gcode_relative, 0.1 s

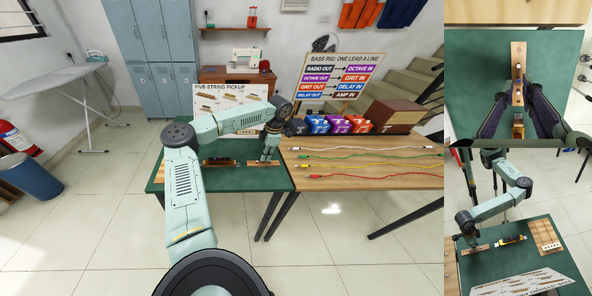R 691 -291 55, 0 0 -100, -99 14 0, 18. Base. Camera 238 -13 548, 73 -12 -67, -16 -99 0

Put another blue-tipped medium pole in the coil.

G91 G1 X0.0 Y0.0 Z-5.6
